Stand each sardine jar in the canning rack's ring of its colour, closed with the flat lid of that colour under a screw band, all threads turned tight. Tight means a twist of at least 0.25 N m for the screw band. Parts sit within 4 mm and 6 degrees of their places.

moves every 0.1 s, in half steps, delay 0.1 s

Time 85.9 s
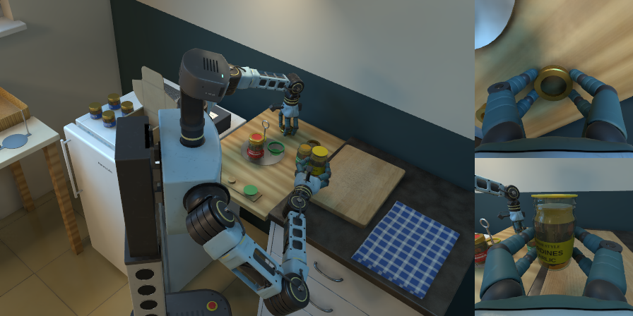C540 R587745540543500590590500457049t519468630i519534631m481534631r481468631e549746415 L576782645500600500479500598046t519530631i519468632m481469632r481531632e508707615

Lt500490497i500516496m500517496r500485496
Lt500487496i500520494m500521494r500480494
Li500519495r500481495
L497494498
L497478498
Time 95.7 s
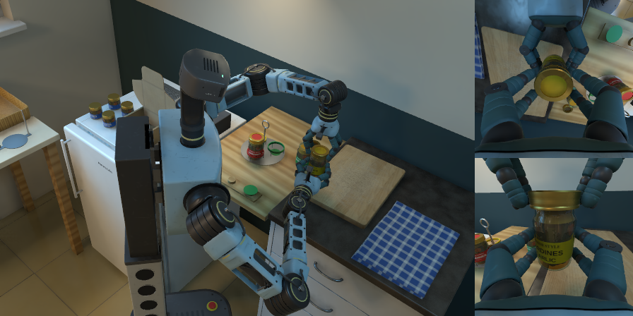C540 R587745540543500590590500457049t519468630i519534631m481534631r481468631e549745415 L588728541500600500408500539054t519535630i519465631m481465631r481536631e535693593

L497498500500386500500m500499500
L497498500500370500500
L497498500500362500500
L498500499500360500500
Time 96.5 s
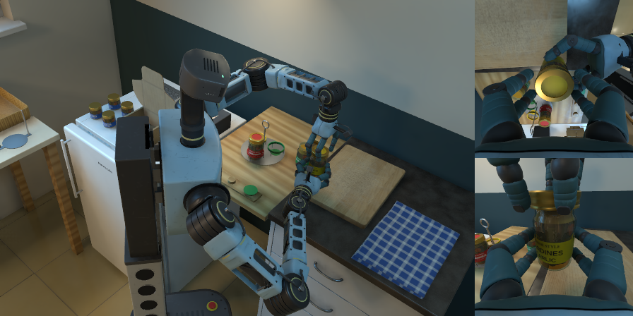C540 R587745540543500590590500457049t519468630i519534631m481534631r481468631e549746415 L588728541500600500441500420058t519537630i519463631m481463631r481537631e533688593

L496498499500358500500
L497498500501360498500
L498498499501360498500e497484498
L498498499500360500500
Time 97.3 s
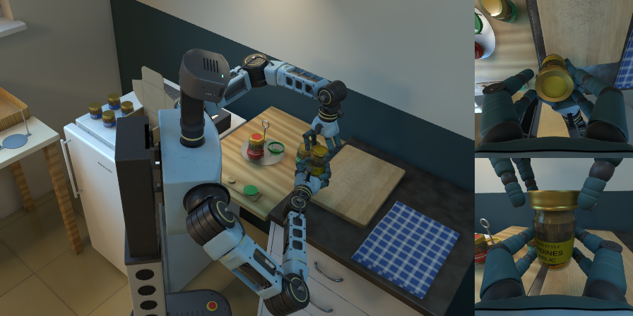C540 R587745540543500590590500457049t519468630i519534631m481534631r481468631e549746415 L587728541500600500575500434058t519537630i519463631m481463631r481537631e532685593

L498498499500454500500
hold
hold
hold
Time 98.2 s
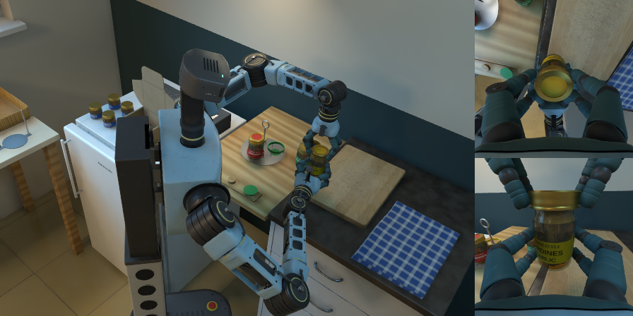C540 R587745540543500590590500457049t519468630i519534631m481534631r481468631e549746415 L588728541500600500590500456045t519530631i519469631m481469631r481531631e532684593

L497500498500588500500t499498500i500505499m500506499r500493499
L497500498500612500500t499493498i500512497m500513497r500487497
L498500499500626500500t500490497i500515496m500516496r500483496
L497500500500632500500t500491498i500514497e503506500
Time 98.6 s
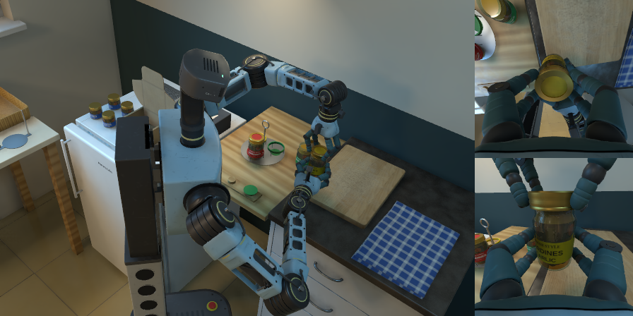C540 R587745540543500590590500457049t519468630i519534631m481534631r481468631e549746415 L587728541500600500561500421043t519529631i519471631m481470631r481530631e533685593

L497500500500634500500
L496500499500636500500
L496500499500636500500m500514497
L497500498498636499500
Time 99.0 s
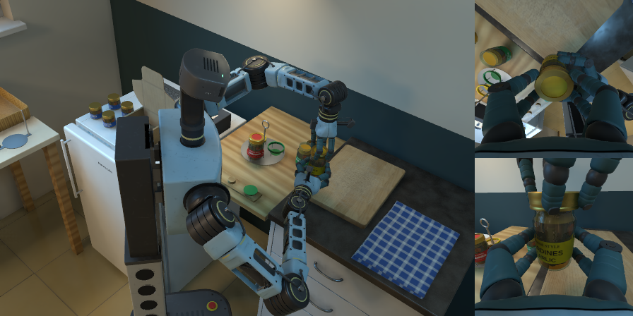C540 R587745540543500590590500457049t519468630i519534631m481534631r481468631e549746415 L587728541500600500494500400042t519529630i519471631m481471631r481530631e533687593

L498500499498636499500
L498500499498636499500
L497500500500636500500
L496498499500636500500
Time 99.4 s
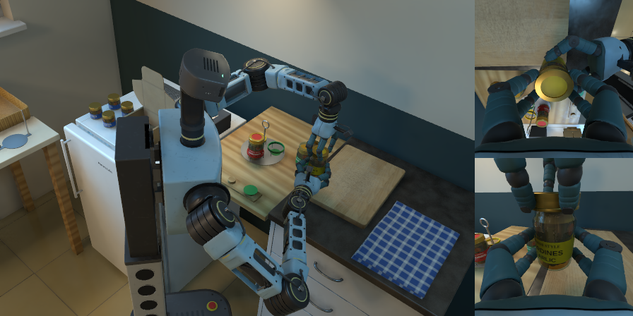C540 R587745540543500590590500457049t519468630i519534631m481534631r481468631e549745415 L588728541500600500430500429042t519529630i519471631m481471631r481530631e534689593

L496500499500634500500e500504500
L497500498500632500500
L498500499500618500500
L498498499500598500500
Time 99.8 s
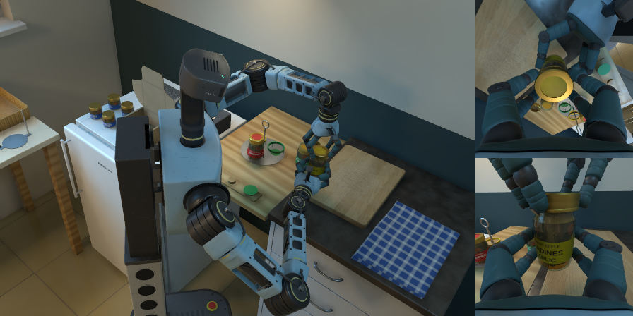C540 R587745540543500590590500457049t519468630i519534631m481534631r481468631e549745415 L587728541500600500400500492042t519529630i519471631m481471631r481530631e534690593

L498498499500566500500
hold
L496498499
hold
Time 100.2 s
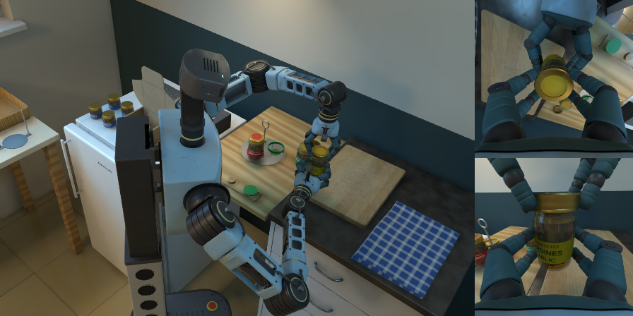C540 R587745540544500590590500456049t519468630i519534631m481534631r481468631e549746415 L588728541500600500403500526042t520529630i519470631m481472631r481529631e534690593

hold
hold
B499499500
B493494497
L497498498500506500500 B482484491
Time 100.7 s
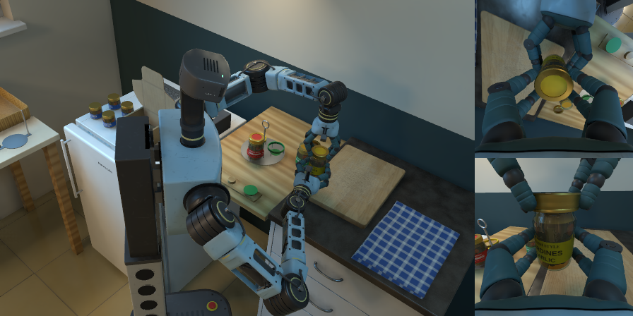C540 R587745540545500589589500455049t519468630i519534631m481534631r481468631e549746415 L588728541500600500403500526042t520529630i519470631m481472631r481529631e534690593

Li501515497r501486497 B470473485
B462466481
B459464479
B462467481
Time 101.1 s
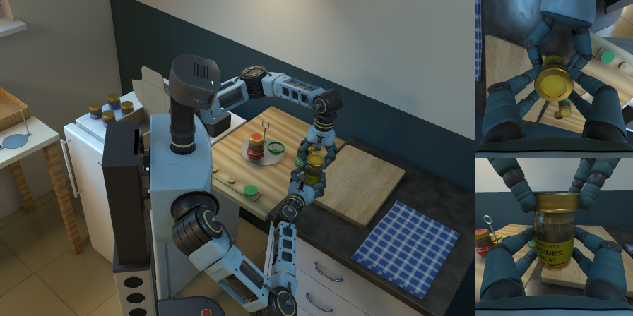C540 R580745525548500588588500452049t519468630i519534631m481534631r481468631e537746401 L581728526500600500405500530042t520529630i519470631m481472631r481529631e529690580

B471475485
L504504511 B483486492
hold
hold
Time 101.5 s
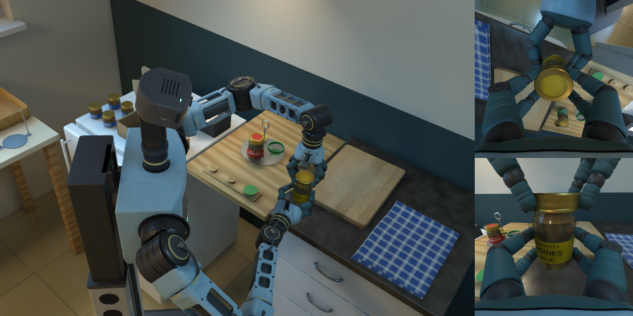C540 R570744506552499586586500448049t519468630i519534631m481534631r481468631e523746386 L570728507500600501406500534042t520529630i519470631m481472631r481529631e522690565

Li501515496m501513497r501486497
hold
hold
Li501515497m501513497r501486497
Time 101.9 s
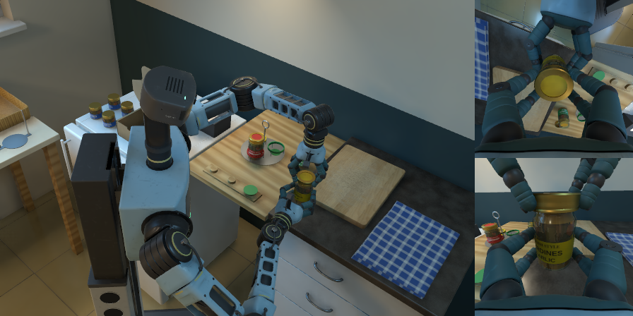C540 R571745508552500586586500448049t519468630i519534631m481534631r481468631e523746387 L572729509500600500406500534042t520529630i519470631m481472631r481529631e522690565

Li501515497m501513497r501486497
Li501515497m501513497r501486497
Li501515496m501513497r501486497
Li501515496m502513497r501486497
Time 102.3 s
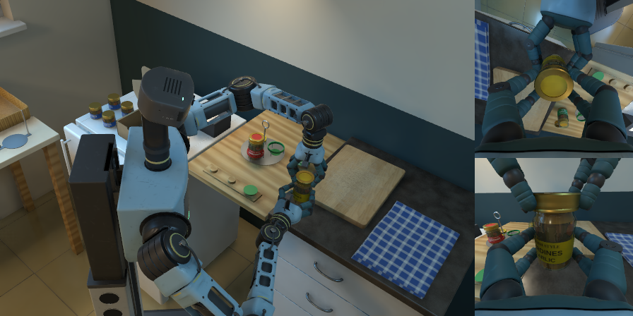C540 R570745508552500586586500448049t519468630i519534631m481534631r481468631e523746386 L571728509500600500406500534042t520529630i519470631m481472631r481529631e522690565

Li502516496m502513497r502486497
Li502515497m502513497r502486497
Li502515497m502513497r502486497
R498498499500500500500t500531488i500453477m500452477r500546477 L498498499500500500500i502515497m502513497r502486497
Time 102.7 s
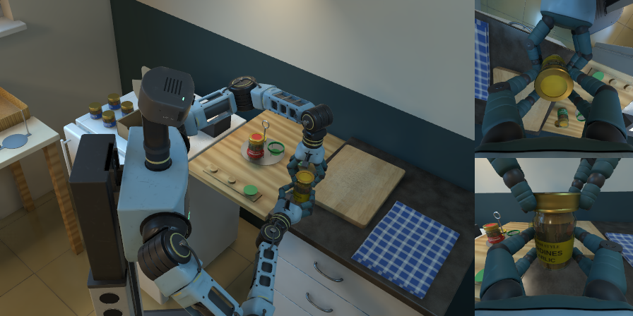C540 R570745508552500586586500448049t519468630i519534631m481534631r481468631e523746386 L571728509500600500406500534042t520529630i519470631m481472631r481529631e522690565

Rt500511498i500482496m500482496r500518496 Li502515497m502513497r502486497
Rt500499500i500501500m500501500r500499500 Li502515496m502513497r502486497
Rt500497500i500503500m500503500r500497500 Li502515496m502513497r502486497
Rt500496500i500505500m500505500r500495500 Lt498492498i502515496m502513497r502486497
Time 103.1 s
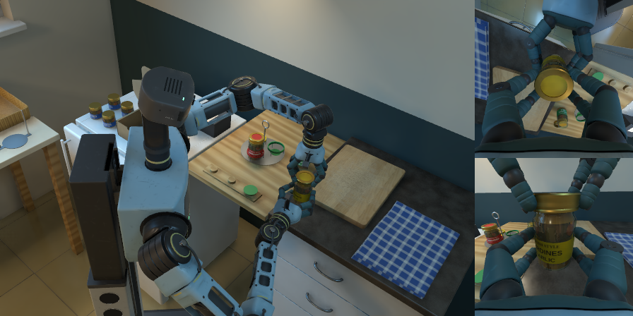C540 R570745508553500585585500447053t519466630i519536631m481536631r481466631e523746387 L571728509500600500406500533042t520529630i519470631m481472631r481529631e522690565

Rt500488500i500512500m500512500r500487500 Li502514497m502513497r502486497
Rt500488501 L499498502500500500500i502514497m502513497r502486497
Rt500492501i500506500m500506500r500492500 L506498515500494500500i502514497m502513497r502487497
Rt500498500r500498500 L516496532500488500500i502514497m502513497r502487497
